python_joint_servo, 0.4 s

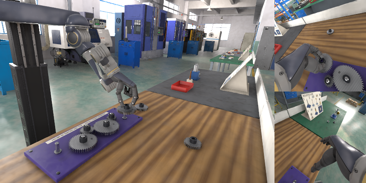R joints 52 95 -60 98 61 -115 109, 517 -301 301, 27 20 -94, 34 -93 -10, 96, tips 15 -12 123, 21 106 124, 4 106 125, -13 107 122, -28 104 102. L joints 25 40 -52 107 -2 -109 77, 521 168 98, 18 -17 -97, -68 -73 0, 17, tips 16 -30 124, 24 -63 125, 6 -62 125, -10 -43 56, -22 -41 51. Torso joints 573. Base. Camera 973 -281 379, -62 71 -33, 74 67 5
right.servo_j([0.909, 1.666, -1.044, 1.711, 1.060, -2.010, 1.895])
right.gripper.move(0.096)
right.move_thumb(0.015, -0.012, 0.123)
right.move_index(0.021, 0.106, 0.124)
right.move_middle(0.004, 0.106, 0.125)
right.move_ring(-0.013, 0.107, 0.122)
right.move_little(-0.028, 0.104, 0.102)
left.servo_j([0.437, 0.690, -0.904, 1.861, -0.027, -1.898, 1.352])
left.gripper.move(0.017)
left.move_thumb(0.016, -0.030, 0.124)
left.move_index(0.024, -0.063, 0.125)
left.move_middle(0.006, -0.062, 0.125)
left.move_ring(-0.010, -0.043, 0.056)
left.move_little(-0.022, -0.041, 0.051)
torso.move(0.573)
base.move(0.000, 0.000, 0.000)

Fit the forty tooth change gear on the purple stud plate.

right.servo_j([0.908, 1.665, -1.046, 1.712, 1.058, -2.008, 1.896])
left.servo_j([0.533, 0.594, -0.951, 1.962, -0.073, -1.910, 1.306])
left.gripper.move(0.002)
left.move_thumb(0.018, -0.051, 0.117)
left.move_index(0.022, -0.052, 0.122)
left.move_middle(0.005, -0.051, 0.120)
left.move_little(-0.021, -0.041, 0.051)
